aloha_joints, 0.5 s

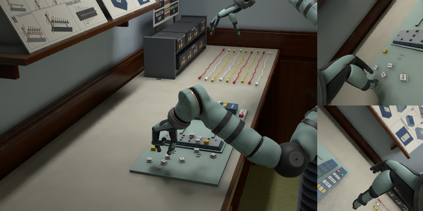R joints 127 71 -81 113 -123 98 -138, 517 -134 1095, 0 0 -100, 100 0 0, 81, tips 13 -10 103, 18 89 104, 3 90 105. L joints 41 44 14 90 82 -106 22, 599 410 866, 3 -2 -100, -97 24 -3, 10, tips 12 -23 104, 13 -56 105, 6 -37 61. Torso joints 162. Base. Camera 284 1442 1429, 28 -89 -37, -96 -30 -2
[0.719, 0.769, 0.249, 1.562, 1.423, -1.845, 0.391, 0.13, 0.012, -0.023, 0.104, 0.013, -0.056, 0.105, 0.006, -0.037, 0.061, 2.222, 1.231, -1.411, 1.975, -2.151, 1.714, -2.406, 1.00, 0.013, -0.010, 0.103, 0.018, 0.089, 0.104, 0.003, 0.090, 0.105, 0.162, 0.000, 0.000, 0.000]

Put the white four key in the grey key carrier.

[0.704, 0.738, 0.272, 1.442, 1.363, -1.727, 0.195, 0.13, 0.012, -0.023, 0.104, 0.012, -0.055, 0.105, 0.006, -0.037, 0.062, 2.222, 1.231, -1.412, 1.975, -2.151, 1.714, -2.407, 1.00, 0.013, -0.010, 0.103, 0.018, 0.089, 0.104, 0.003, 0.090, 0.105, 0.162, 0.000, 0.000, 0.000]
